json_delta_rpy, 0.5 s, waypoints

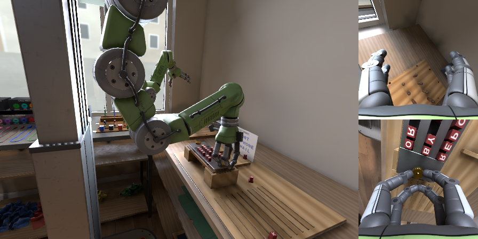R 413 -168 102, 3 -7 -100, 94 33 0, 17, tips 18 -17 145, 18 16 145, -18 3 146, -18 -6 145. L 499 572 352, 59 52 -62, 78 -57 26, 126, tips 18 74 147, 18 -74 147, -18 -74 147, -18 74 147. Base. Camera 26 -619 425, 36 89 -27, 93 -36 5

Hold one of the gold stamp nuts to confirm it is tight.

{"right": {"position": {"x": -1.9, "y": -0.5, "z": 0.5}, "rotation": {"roll": -0.1, "pitch": 0.1, "yaw": -6.7}, "grip": 0.02, "thumb": {"thumb_x": 0.6, "thumb_y": 31.8, "thumb_z": -18.0}, "index": {"index_x": 0.0, "index_y": -43.9, "index_z": -30.0}, "middle": {"middle_x": 0.0, "middle_y": -41.9, "middle_z": -36.8}, "ring": {"ring_x": 0.0, "ring_y": 41.8, "ring_z": -33.8}}, "left": {"position": {"x": 0.0, "y": 0.0, "z": -0.1}, "rotation": {"roll": -0.1, "pitch": 0.0, "yaw": 0.0}}}
